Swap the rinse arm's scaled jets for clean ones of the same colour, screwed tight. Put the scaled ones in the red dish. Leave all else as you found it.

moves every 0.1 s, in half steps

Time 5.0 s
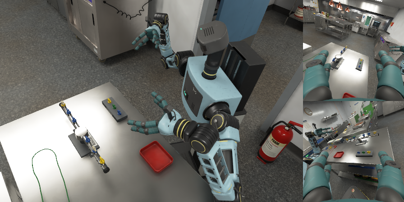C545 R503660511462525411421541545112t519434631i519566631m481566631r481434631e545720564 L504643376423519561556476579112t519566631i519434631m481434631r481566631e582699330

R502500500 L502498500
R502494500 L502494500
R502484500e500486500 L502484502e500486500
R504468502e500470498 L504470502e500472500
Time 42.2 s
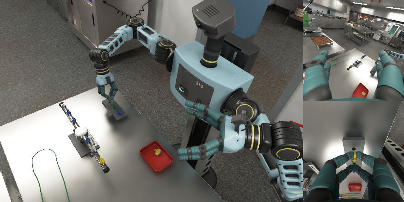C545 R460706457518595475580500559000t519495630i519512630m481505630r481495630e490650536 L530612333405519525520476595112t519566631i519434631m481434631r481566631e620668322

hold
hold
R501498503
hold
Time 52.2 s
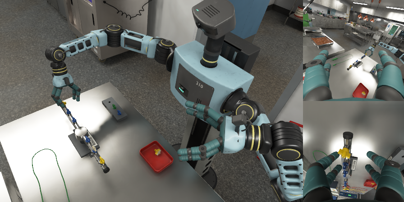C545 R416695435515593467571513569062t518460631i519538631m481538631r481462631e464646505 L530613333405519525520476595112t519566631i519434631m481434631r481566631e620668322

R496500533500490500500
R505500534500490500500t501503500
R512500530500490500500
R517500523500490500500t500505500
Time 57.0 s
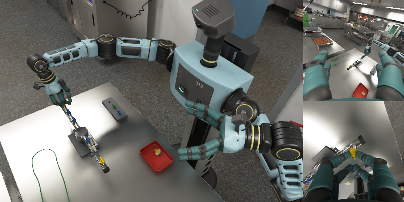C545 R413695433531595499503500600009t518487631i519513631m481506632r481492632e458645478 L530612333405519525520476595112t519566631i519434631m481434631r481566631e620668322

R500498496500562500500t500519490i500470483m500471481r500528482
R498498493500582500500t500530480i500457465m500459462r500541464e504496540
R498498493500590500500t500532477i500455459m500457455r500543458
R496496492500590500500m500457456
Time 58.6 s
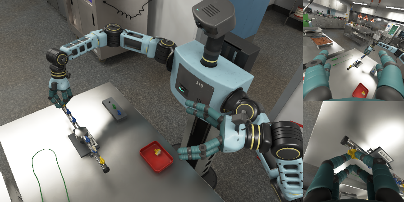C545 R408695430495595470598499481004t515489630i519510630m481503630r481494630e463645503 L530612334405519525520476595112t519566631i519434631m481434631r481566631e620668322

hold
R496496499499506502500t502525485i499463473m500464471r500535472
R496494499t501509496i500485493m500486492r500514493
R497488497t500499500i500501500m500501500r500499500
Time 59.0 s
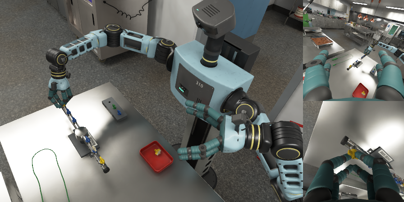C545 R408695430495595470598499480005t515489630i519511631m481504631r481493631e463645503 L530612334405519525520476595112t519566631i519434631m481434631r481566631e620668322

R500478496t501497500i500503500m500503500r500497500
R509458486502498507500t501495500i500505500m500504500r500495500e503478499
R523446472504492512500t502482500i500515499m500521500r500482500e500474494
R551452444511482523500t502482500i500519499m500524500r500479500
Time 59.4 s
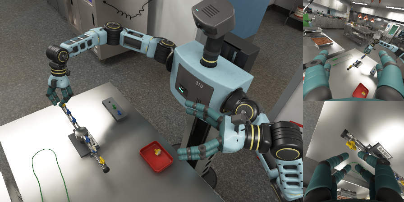C545 R410688426491595471598504483028t516477631i519521631m481516631r481483631e463642502 L530612333405519525520476595112t519566631i519434631m481434631r481566631e620668322

R576468417515472533500t502487501i500514500
R591482397518464537500r500490500
R596490391519462535500t501499501
R599496389516458527500t501500500m500502500
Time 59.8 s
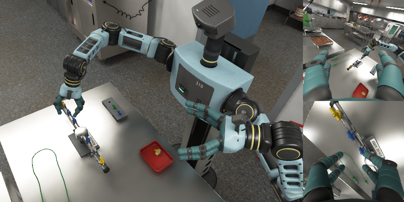C545 R424685410476595478597525503046t518469631i519531631m481530631r481470631e461638495 L530612333405519525520476595112t519566631i519434631m481434631r481566631e620668322

R599498389510456514500e489478419
R597500389505454498500
R594500390504452482500
R590500395503450469500
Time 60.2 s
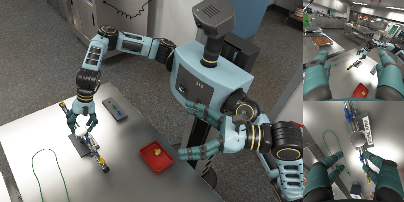C545 R444685387483596477590524535046t518469631i519531631m481531631r481469631e460635479 L530612333405519525520476595112t519566631i519434631m481434631r481566631e620668322

R584500401500450460500
R571502413497456456500
R559508428496464460500
R539516453495476473500
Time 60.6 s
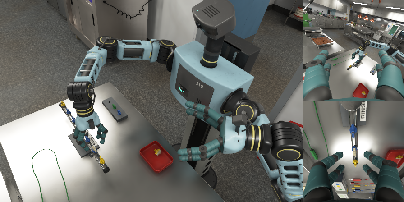C545 R457686371514596476581503558046t518469631i519531631m481531631r481469631e461638461 L530613333405519525520476595112t519566631i519434631m481434631r481566631e620668322

R522524476497486486500
R509518493
R502508501499498497500
hold
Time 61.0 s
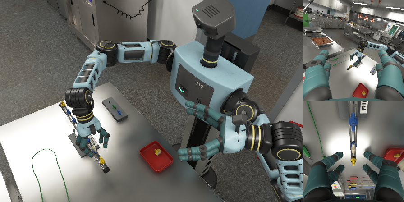C545 R459689369519595476579500562046t518469631i519531631m481531631r481469631e462641458 L531612333405519525520476595112t519566631i519434631m481434631r481566631e620668322

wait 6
R500500504
hold
hold
R500498504
hold
hold
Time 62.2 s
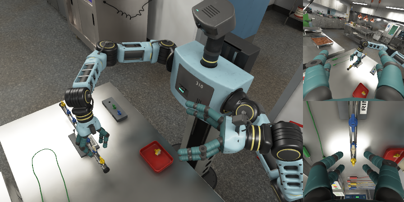C545 R459689369519595476579500562046t518469631i519531631m481531631r481469631e462641458 L531612333405519525520476595112t519566631i519434631m481434631r481566631e620668322

R499512502t500505500i500495500m500495500r500505500
R499524502498502499500
R499530502t500505500i500495500m500495500r500505500
R499526504t500505500i500495500m500495500r500505500
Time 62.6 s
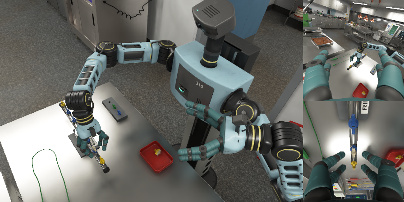C545 R458693369519595475579500561036t518474631i519527631m481526631r481474631e461643458 L530613333405519525520476595112t519566631i519434631m481434631r481566631e620668322

R500518504t500505500i500495500m500495500r500505500
Rt500505500i500495500m500495500r500505500
Rt500505500i500495500m500495500r500505500
R501498503t500505500i500495500m500495500r500505500
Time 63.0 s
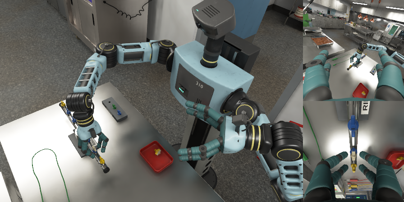C545 R458695369519595475579500561024t518481631i519521631m481520631r481480631e461644459 L531612333405519525520476595112t519566631i519434631m481434631r481566631e620668322

Rt500505500i500495500m500495500r500505500
Rt500505500i500495500m500495500r500505500
Rt500505500i500495500m500495500r500505500
Rt500505500i500495500m500495500r500505500
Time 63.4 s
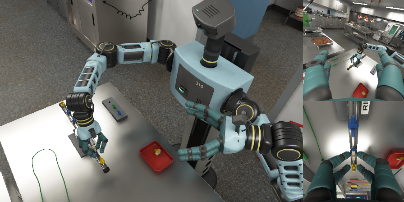C545 R458695369519595475579500561012t518487631i519515631m481515631r481485631e461644459 L530612333405519525520476595112t519566631i519434631m481434631r481566631e620668322

Rt500505500i500495500m500495500r500505500
Rt500505500i500495500m500495500r500505500
Rt500501500i500498500m500495500r500505500
R501500503499494502500t500500499i500501500m500495500r500505500
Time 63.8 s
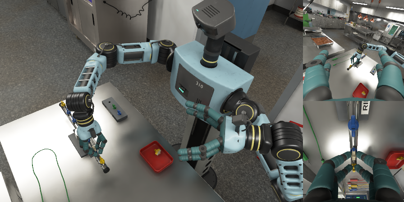C545 R458695369519595475579500561007t518489632i519513632m481510631r481490631e461644459 L530612333405519525520476595112t519566631i519434631m481434631r481566631e620668322

R504500506499466502500m500495500r500505500
R505500508500436500500t500509496i500488495m500491495r500510495
R507498511500416500500t500522489i500468482m500473482r500527482
R507498511500410500500t500532479i500456465m500460464r500540464
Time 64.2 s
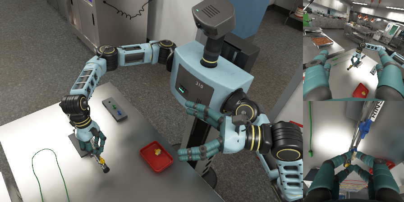C545 R459695370527595485549500587003t519491630i519511631m481505630r481495630e463645455 L530613333405519525520476595112t519566631i519434631m481434631r481566631e620668322

R506498513500412500500t500534475i500455459m500459459r500541459
R504498512500414500500t500533476m500459460
R503498514500416500500t498532477r500540460
R501498515499416502500
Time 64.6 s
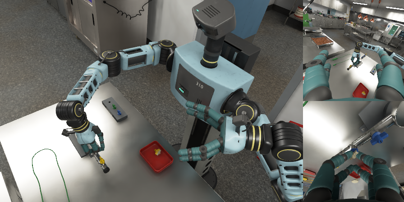C545 R460695372531595501497500600002t520492630i519511631m481505629r481496630e466646446 L531613333405519525520476595112t519566631i519434631m481434631r481566631e620668322

R498498516499412502500
R498498516499412502500
R499498515500438500500
R500498511500468500500
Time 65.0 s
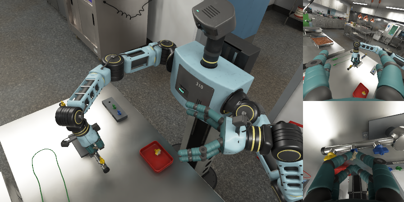C545 R460695374528595515452500588002t519492630i519510631m481505629r481496630e471645439 L531613333405519525520476595112t519566631i519434631m481434631r481566631e620668322

hold
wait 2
R501496509t500525485i500462472m500466473r500534473
R501494509t500509496i500485493m500487493r500513493
R501490509t500499500i500501500m500501500r500499500
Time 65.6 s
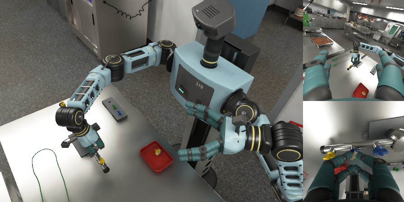C545 R459695374527595515450500586003t519491630i519510631m481505630r481495630e471645438 L530613333405519525520476595112t519566631i519434631m481434631r481566631e620668322

R501486509499506502500t500497500i500503500m500503500r500497500
R508480512494526504500t499497499i500505500m500505500r500495500
R514478514492552505500t499484499i500517500m500518500r500482500
R520486516488578504500t499470499i500526500m500529501r500471501e455492586
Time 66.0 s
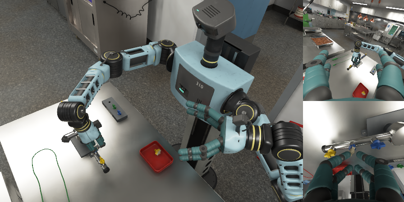C545 R461692375527596509463502593017t519483630i519517631m481512630r481488630e468644444 L531612333405519525520476595112t519566631i519434631m481434631r481566631e620668322

R522496515483596500500t500476500i500521500
R524504511481604493500t500489500m500516500r500483500
R521508506481602487500t500499501
R516516502486576486500
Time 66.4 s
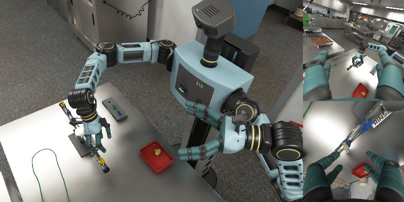C545 R464692376526595482523512597059t518461631i519537631m481536631r481463631e460644462 L530612333405519525520476595112t519566631i519434631m481434631r481566631e620668322

R510522502491546490500m500502500
R504518501496520494500i500501500
R502508501
hold
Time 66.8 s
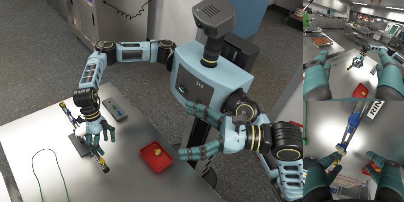C545 R465695376525593473543514589060t518462631i519538631m481538631r481462631e459646467 L530613333405519525520476595112t519566631i519434631m481434631r481566631e620668322

hold
hold
R509500510500504500500
R518500515500508500500
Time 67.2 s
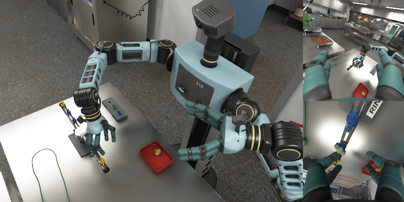C545 R467695376525593473544514589060t518462631i519538631m481538631r481462631e459646467 L530613333405519525520476595112t519566631i519434631m481434631r481566631e620668322

R520498522500510500500
R514498525500510500500
R504498525500510500500
R495498524500510500500t500503500
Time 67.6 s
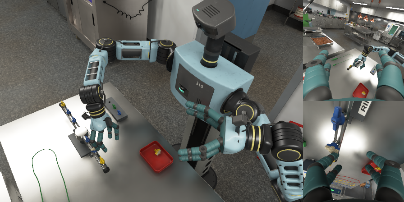C545 R469695380523593471550514586063t518459631i519538631m481538631r481462631e459646472 L531613333405519525520476595112t519566631i519434631m481434631r481566631e620668322

R486498520500512500500t501504499
R479500518500512500500
R473500509500512500500t501504499
R470500501500512500500t501502500
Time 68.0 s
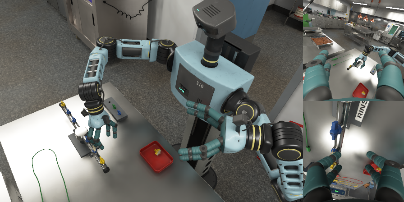C545 R466695382521593470555514582057t518464630i519538631m481538631r481462631e458646475 L531612333405519525520476595112t519566631i519434631m481434631r481566631e620668322

R473500492500512500500t501499501
R478500485500512500500
R486498480500512500500t500496501
R494498476500510500500t500495500
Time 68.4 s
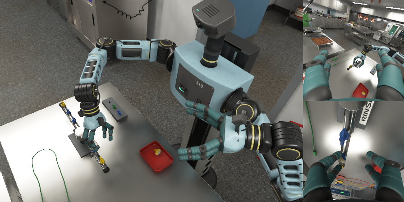C545 R461695379519593468562514577056t519466631i519538631m481538631r481462631e459646473 L530612333405519525520476595112t519566631i519434631m481434631r481566631e620668322

R503498474500510500500t500494500
R512498473500510500500
R522498476500510500500t500495500
R528498483499510502500t499496500
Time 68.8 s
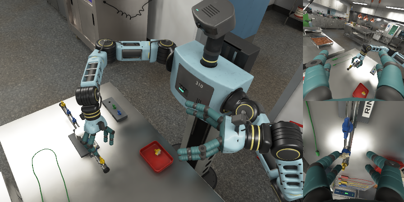C545 R463695374517593468567513573061t519460631i519538631m481538631r481462631e459646469 L530612333405519525520476595112t519566631i519434631m481434631r481566631e620668322

R531498490499510502500
R531498497498510499500t499500500
R530498505498512499500
R526498512500510500500t499503500
